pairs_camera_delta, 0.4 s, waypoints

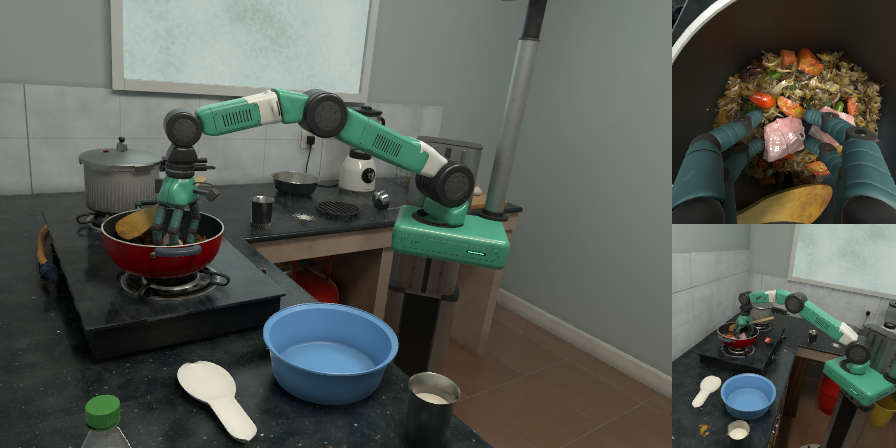R -351 39 1143, -14 95 29, -20 26 -94, 45, tips 18 -31 147, 18 30 147, -18 32 147, -18 -32 147. Camera 590, 11 -94 -31

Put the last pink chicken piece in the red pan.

position x=+2 y=-16 z=-5 grip=+14 thumb thumb_x=+0 thumb_y=-5 thumb_z=+0 index index_x=+0 index_y=+8 index_z=+0 middle middle_x=+0 middle_y=+6 middle_z=-1 ring ring_x=+0 ring_y=-5 ring_z=-1
